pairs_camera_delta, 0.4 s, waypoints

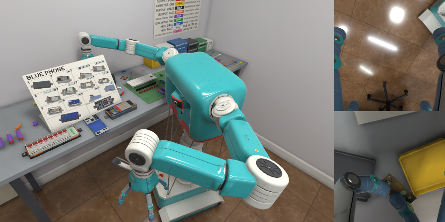R -500 -256 1273, -7 79 61, -98 -18 12, 4, tips 0 -8 111, 87 0 116, 0 9 111, -87 0 116. L -69 257 598, -6 79 62, -36 -59 72, 126, tips 0 73 123, 73 0 123, 0 -73 123, -73 0 123. Base. Camera 729, 6 -79 -62

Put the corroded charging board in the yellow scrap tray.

R: position x=-37 y=+25 z=+21 rotation rx=-1.0 ry=+6.1 rz=+7.3 grip=-4 thumb thumb_x=+0 thumb_y=+2 thumb_z=-1 index index_x=+2 index_y=+0 index_z=-1 middle middle_x=+0 middle_y=-3 middle_z=-2 ring ring_x=-2 ring_y=+0 ring_z=-2 | L: position x=+0 y=+0 z=+0 | base forward=+0 left=+0 turn_left=+0.0
